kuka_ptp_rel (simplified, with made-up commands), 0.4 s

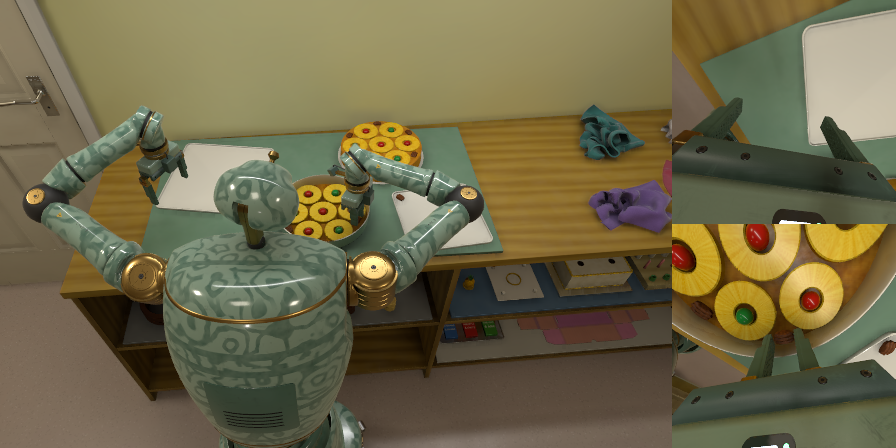R joints 113 52 -86 121 -124 118 -35, 475 -214 57, -1 -1 -100, 91 -42 -1, 28. L joints 137 62 -96 111 -117 129 66, 486 307 167, 0 1 -100, 89 -46 0, 110. Torso joints 148. Base. Camera -464 -189 1078, 67 3 -75, 2 -100 -2

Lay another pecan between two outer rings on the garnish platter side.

R: PTP_REL {A1 -1.49, A2 0.77, A3 -0.51, A4 0.55, A5 -0.86, A6 -1.46, A7 0.44}
R: GRIP(43.3)
